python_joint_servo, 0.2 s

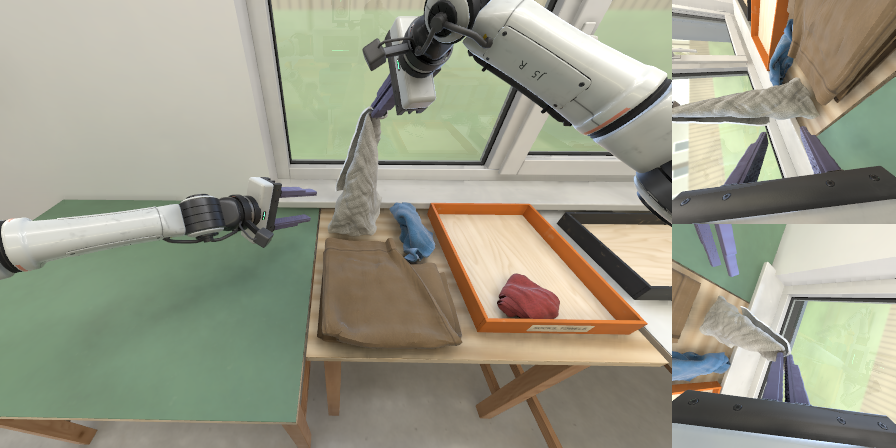R joints 97 23 -70 74 -119 73 -55, 715 -90 373, 74 19 -65, 63 17 76, 4. L joints 84 45 -100 98 -144 17 -37, 645 73 164, 69 -58 -43, -34 26 -90, 59. Torso joints 295. Base. Head 0 41. Camera 154 0 532, 75 0 -66, 0 -100 0
right.servo_j([1.689, 0.399, -1.219, 1.288, -2.077, 1.270, -0.957])
right.gripper.move(0.004)
left.servo_j([1.458, 0.789, -1.752, 1.710, -2.511, 0.298, -0.647])
left.gripper.move(0.059)
torso.move(0.295)
base.move(0.000, 0.000, 0.000)
head.move(0.001, 0.720)

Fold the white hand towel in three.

right.servo_j([1.709, 0.384, -1.214, 1.273, -2.077, 1.280, -0.947])
right.gripper.move(0.000)
left.servo_j([1.462, 0.794, -1.758, 1.710, -2.512, 0.283, -0.658])
